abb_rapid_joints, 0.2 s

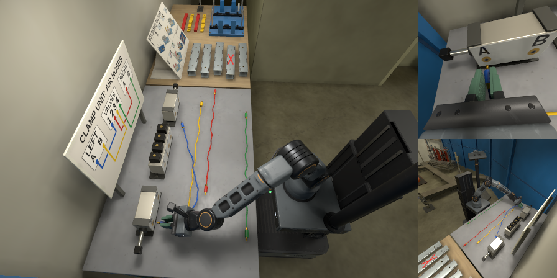R joints -30 29 94 89 -27 108, 647 237 75, 88 -3 -47, -3 -100 0, 13. Torso joints 356. Base. Camera 467 439 924, 4 -57 -82, -100 -4 -2
MoveAbsJ [-29.8,29.1,93.7,88.9,-27.4,107.5], vmax, fine, tool0;
g_MoveTo 12.8;
Set_torso [356.1];
Set_base [0.0,0.0,0.0];

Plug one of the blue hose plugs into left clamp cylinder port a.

MoveAbsJ [-29.4,30.0,92.3,89.7,-27.0,106.4], vmax, fine, tool0;
g_MoveTo 0.3;
Set_base [0.2,0.0,0.0];
